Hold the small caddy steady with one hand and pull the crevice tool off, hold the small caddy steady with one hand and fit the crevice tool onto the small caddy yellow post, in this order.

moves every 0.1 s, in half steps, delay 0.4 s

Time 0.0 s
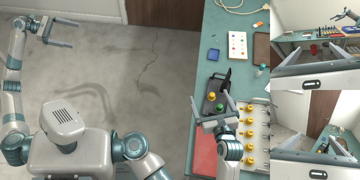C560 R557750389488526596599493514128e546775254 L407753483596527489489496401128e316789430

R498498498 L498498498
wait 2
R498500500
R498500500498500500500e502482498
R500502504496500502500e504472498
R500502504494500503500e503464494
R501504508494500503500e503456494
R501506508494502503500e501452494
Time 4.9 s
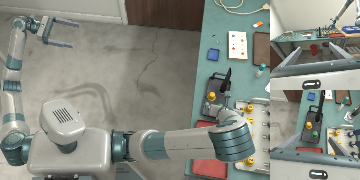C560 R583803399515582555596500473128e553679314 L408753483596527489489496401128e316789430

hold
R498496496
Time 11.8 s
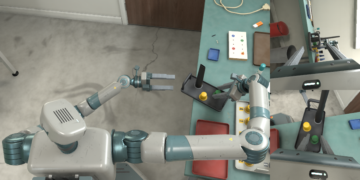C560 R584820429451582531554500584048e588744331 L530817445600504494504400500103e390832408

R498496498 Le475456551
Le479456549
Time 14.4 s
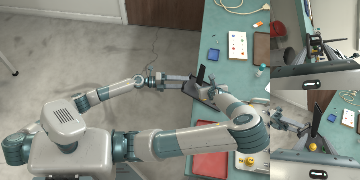C560 R566805434491572569599499513067e569695329 L548817444600504494504400500072e401815418

R494526533
R494516523
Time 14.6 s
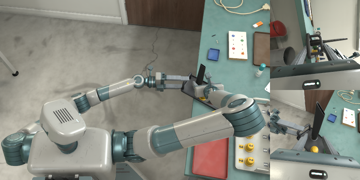C560 R563809439495571570600500507067e568693340 L548817444600504494504400500072e401815418

R495508513
hold
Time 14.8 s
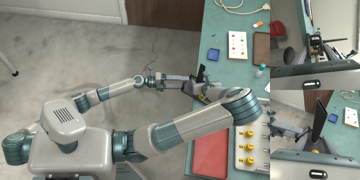C560 R563813445495571570600500506067e569695348 L548818445600503494503400500072e401816418

hold
R498496498500500500495
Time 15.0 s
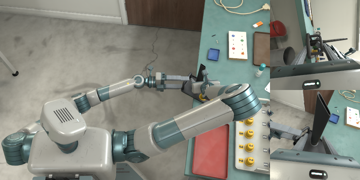C560 R563816448495571570600500507067e570697353 L549818444600503494503400500072e401816418

hold
R498498500500500500460
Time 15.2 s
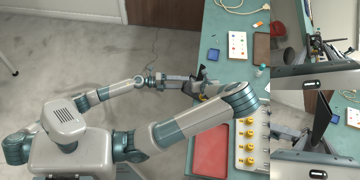C560 R562817450495571571600500507065e570698355 L548818444600503494503400500072e401816418

R500498500500500500460
R498498498500500500490
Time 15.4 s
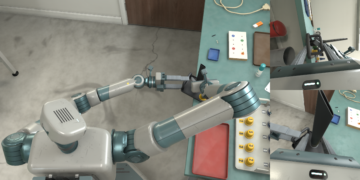C560 R562817450495571571600500507056e570699355 L548818444600503494503400500072e401816418

R498498498500500500490
R498498498500500500490
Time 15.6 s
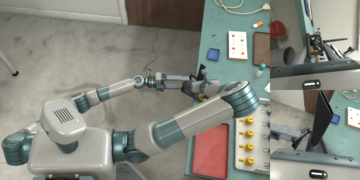C560 R562817450495571571600500507051e570698355 L548817444600503494503400500072e401815418

hold
hold
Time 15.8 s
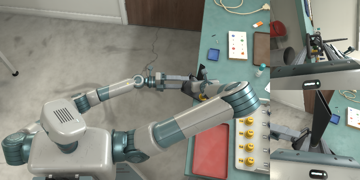C560 R562817450495571571600500507035e570699355 L548818445600503494503400500072e401816418

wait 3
R498496498 L500500496501500508500
R498494498500502500500 L498504496501500512500
R498488498502508500500 L498506498502500514500
R500482500502516498500 L498508498
R502476500500524498500
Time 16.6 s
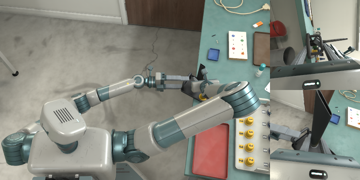C560 R562817450495571570600500507035e570699355 L548818445600503494503400500072e401816418

R502472500500526498500
R504466500500528500500
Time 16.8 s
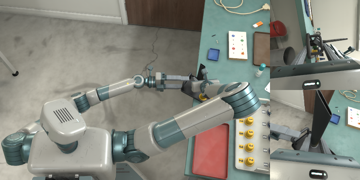C560 R562817450495571570600501507035e571699354 L548817444600504494504400500072e401815419

R504462500502526500500
R504456498502522500500
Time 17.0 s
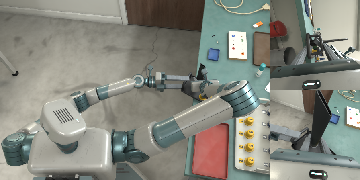C560 R562817450496571571600501505035e569697357 L548817444600505495505400501072e400814420

R501446494502518500500
R499452494
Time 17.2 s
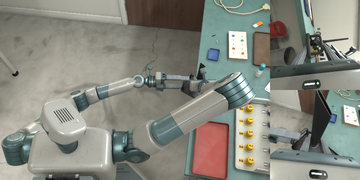C560 R563816450503571570600500496035e565693362 L548816444600505494505400500072e400813421

R499468494
R500484498
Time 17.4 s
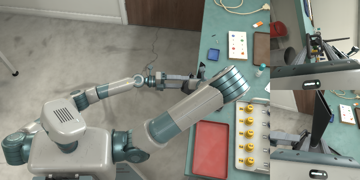C560 R563814450508571570599500488035e561689365 L548816444600505495505400500072e400813421

hold
hold
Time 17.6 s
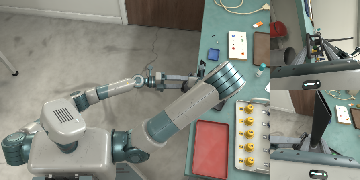C560 R564810451511571570599500484035e557685366 L548817445600505495505400501072e400814420

hold
hold
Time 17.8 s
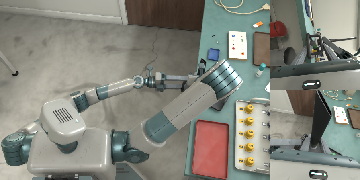C560 R564806450514570570598500481035e554682365 L548817444600505496505400501072e400814420

R502498480
R508498459
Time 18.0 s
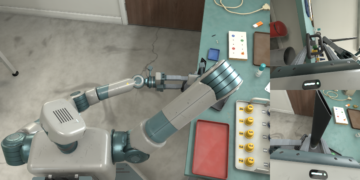C560 R564806450514571569598500480035e554682365 L548817444600505495505400501072e400814420

R514498430
R521498413
R519498413
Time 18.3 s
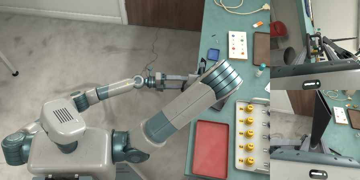C560 R564806450514571569598500481035e554682365 L548817444600505495505400501072e400814420

R514500428
R507504453
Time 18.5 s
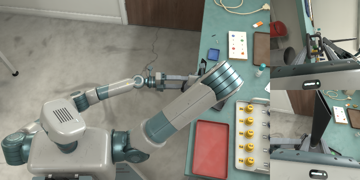C560 R564806449514571569598500480035e555682363 L548817444600505495505400501072e400814420

R503508475
R501512492
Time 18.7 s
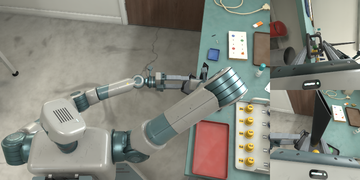C560 R566806441513570570598500481035e557682356 L548817444600505495505400501072e400814420

R500516496
R500518498
